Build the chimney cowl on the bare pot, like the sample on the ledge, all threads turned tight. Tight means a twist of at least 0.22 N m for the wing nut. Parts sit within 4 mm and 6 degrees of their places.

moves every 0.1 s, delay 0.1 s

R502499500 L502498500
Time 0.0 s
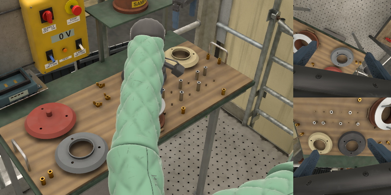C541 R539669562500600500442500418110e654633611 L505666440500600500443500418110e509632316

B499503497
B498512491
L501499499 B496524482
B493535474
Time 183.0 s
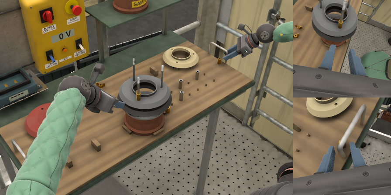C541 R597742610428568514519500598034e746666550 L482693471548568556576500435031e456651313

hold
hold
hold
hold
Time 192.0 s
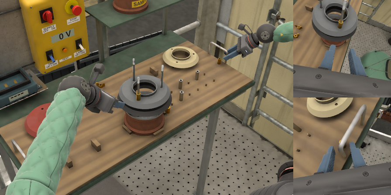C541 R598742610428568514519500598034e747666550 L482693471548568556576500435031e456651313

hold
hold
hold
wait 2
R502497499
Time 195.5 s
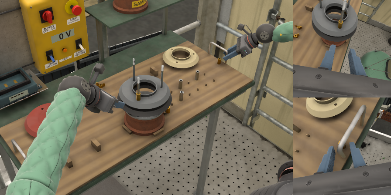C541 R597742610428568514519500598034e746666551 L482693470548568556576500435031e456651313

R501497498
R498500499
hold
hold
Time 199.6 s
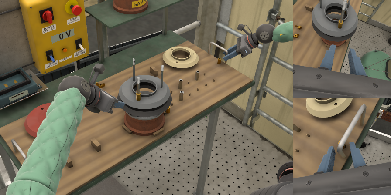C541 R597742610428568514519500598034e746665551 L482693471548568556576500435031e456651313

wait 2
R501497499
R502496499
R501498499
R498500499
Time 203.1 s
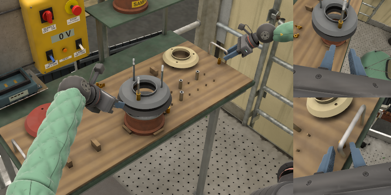C541 R597742610428568514519500598034e746666550 L482693471548568556576500435031e456651313

hold
hold
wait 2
R502497498
R503496497
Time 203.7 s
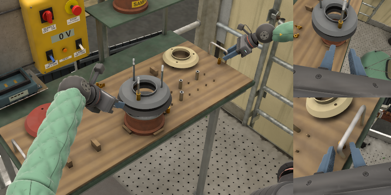C541 R597742611428568514519500598034e746666551 L482693470548568556576500435031e456651313

R501498497
R498500499
hold
hold
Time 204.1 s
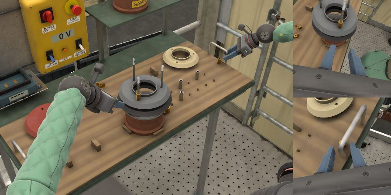C541 R597742610428568514519500598034e746666551 L482693470548568556576500435031e456651313

hold
hold
hold
R502497499
R503496499
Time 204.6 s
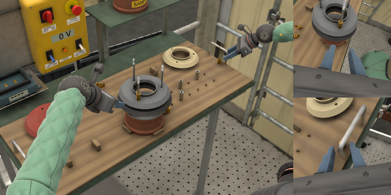C541 R597742610428568514519500598034e746666551 L482693470548568556576500435031e456651313

R501498499
R498500500
hold
hold
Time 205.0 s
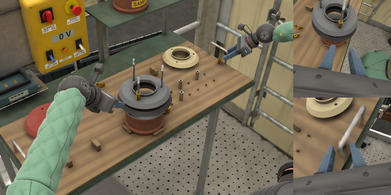C541 R597742610428568514519500598034e746666551 L482693470548568556576500435031e456651313

hold
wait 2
R502497498
R503496498
R501498499
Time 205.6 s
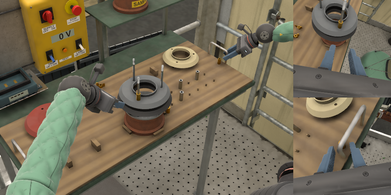C541 R597742610428568514519500598034e746666551 L482693470548568556576500435031e456651313

R498500499
hold
R499499499
hold
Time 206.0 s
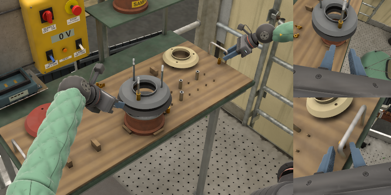C541 R597742610428568514519500598034e746666551 L482693471548568556576500435031e456651313

hold
R502497498
R503496498
R502497498
R499500499
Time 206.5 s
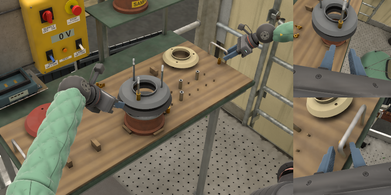C541 R597742610428568514519500598034e746666550 L482693471548568556576500435031e456651313

R498501499
hold
hold
R500498499
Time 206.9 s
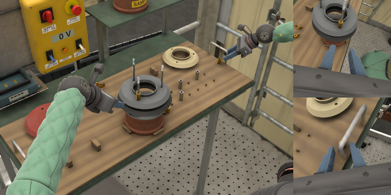C541 R597742610428568514519500598034e746666551 L482693471548568556576500435031e456651313

hold
R502496499
R503495499
R501497500
R498500500
R498501500
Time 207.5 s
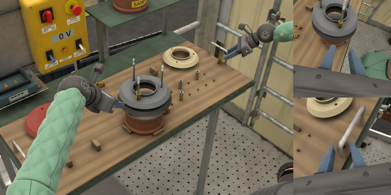C541 R597742610428568514519500598034e746666550 L482693470548568556576500435031e456651313

hold
hold
hold
hold
R502497497
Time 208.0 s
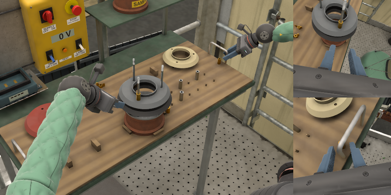C541 R597742611428568514519500598034e746666551 L482693471548568556576500435031e456651313

R503495497
R501497498
R498500499
hold
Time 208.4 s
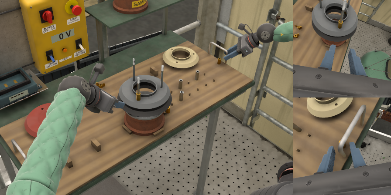C541 R597742610428568514519500598034e747666550 L482693470548568556576500435031e456651313

hold
hold
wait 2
R501497499
R503496499
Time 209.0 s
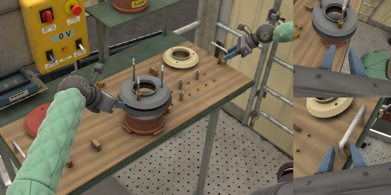C541 R597742610428568514519500598034e746666551 L482693470548568556576500435031e456651313

R501498500
R498500500
hold
R499499499
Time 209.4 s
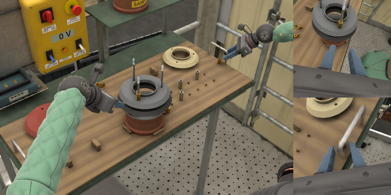C541 R597742610428568514519500598034e746666551 L482693470548568556576500435031e456651313

hold
hold
R502496498
R504495497
R502498498
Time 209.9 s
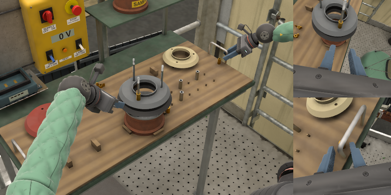C541 R597742610428568514519500598034e746666551 L482693471548568556576500435031e456651313

R498501499
hold
hold
hold
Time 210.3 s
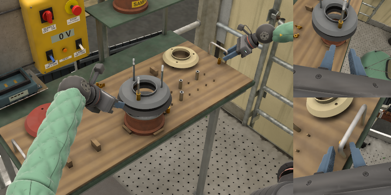C541 R597742610428568514519500598034e746666551 L482693471548568556576500435031e456651313

hold
R500498499
R500498499
R502497499
R503495499e496495502
R501497499e495496503
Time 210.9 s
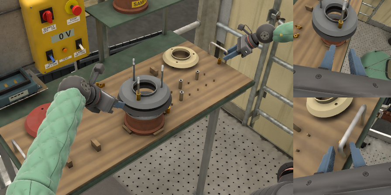C541 R597742610428568514519500598034e746666551 L482693471548568556576500435031e456651313

R498500499
R498502499
hold
hold
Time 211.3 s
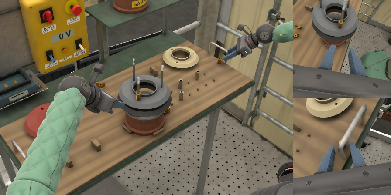C541 R597742610428568514519500598034e746666551 L482693471548568556576500435031e456651313

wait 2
R502496499
R503495499
R501497500
R498500500
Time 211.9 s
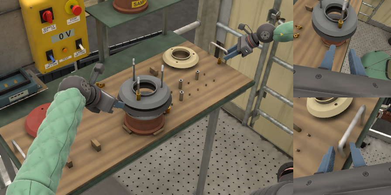C541 R598741610428568514519500598034e746666550 L482693470548568556576500435031e456651313

hold
hold
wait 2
R500499499
R500499499
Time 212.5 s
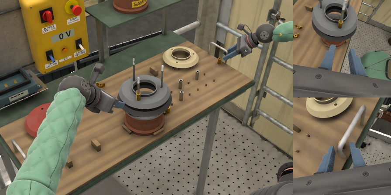C541 R597742610428568514519500598034e746666551 L482693470548568556576500435031e456651313

R502497499
R503495498
R501497498
R498500499
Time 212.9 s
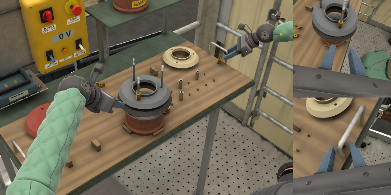C541 R597742610428568514519500598034e746666550 L482693471548568556576500435031e456651313

R498501500
hold
hold
hold
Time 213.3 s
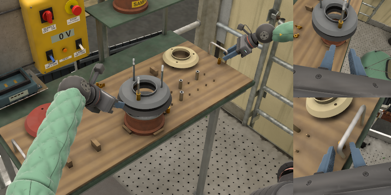C541 R597742611428568514519500598034e746666551 L482693471548568556576500435031e456651313

hold
R502497498
R503496497
R501497498
R498500499
hold
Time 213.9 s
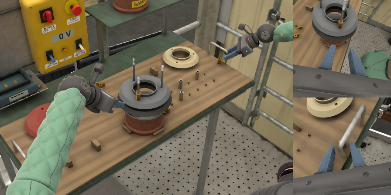C541 R597742610428568514519500598034e746666550 L482693470548568556576500435031e456651313

hold
hold
hold
hold
R502497499
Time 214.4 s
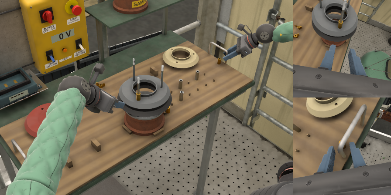C541 R597742610428568514519500598034e746666551 L482693470548568556576500435031e456651313

R503496499
R501497499
R498500500
hold
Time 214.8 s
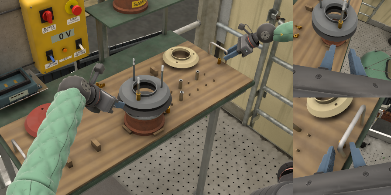C541 R597742610428568514519500598034e746666550 L482693470548568556576500435031e456651313

hold
hold
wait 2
R501497498
R503496498
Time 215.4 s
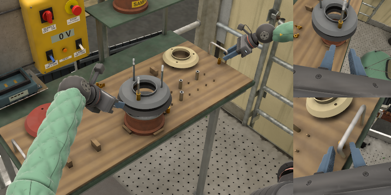C541 R597742610428568514519500598034e746666551 L482693470548568556576500435031e456651313

R501497499
R498500499
hold
hold
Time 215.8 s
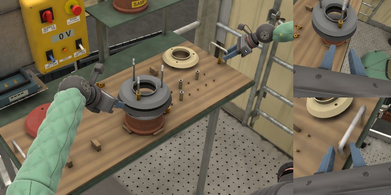C541 R597742610428568514519500598034e746666551 L482693470548568556576500435031e456651313

hold
R500498499
hold
R502497498
R503496498
R501497498
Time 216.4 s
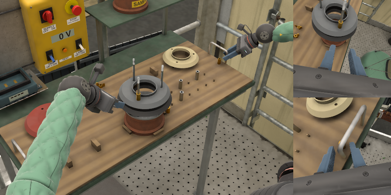C541 R597742610428568514519500598034e746666551 L482693471548568556576500435031e456651313

R498500499
hold
hold
hold
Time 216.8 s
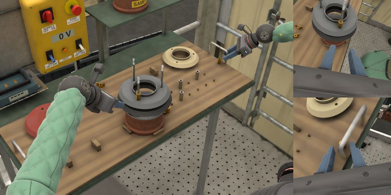C541 R597742610428568514519500598034e746666551 L482693470548568556576500435031e456651313

hold
hold
R502497499
R503496498
R501497498
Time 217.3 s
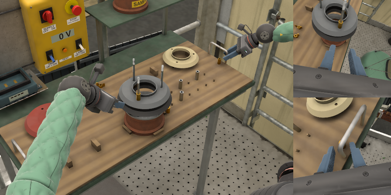C541 R597742610428568514519500598034e746666551 L482693470548568556576500435031e456651313

R498500499
hold
hold
R500498499
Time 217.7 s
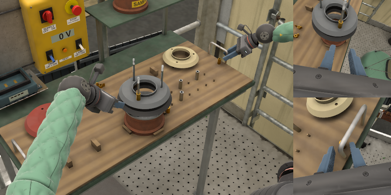C541 R597742610428568514519500598034e746666551 L482693471548568556576500435031e456651313

R500498499
hold
R502497499
R503496499
R501497499
R498500499
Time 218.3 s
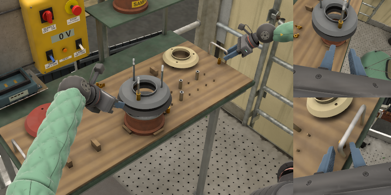C541 R597742610428568514519500598034e746666550 L482693471548568556576500435031e456651313

hold
hold
hold
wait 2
R502497499
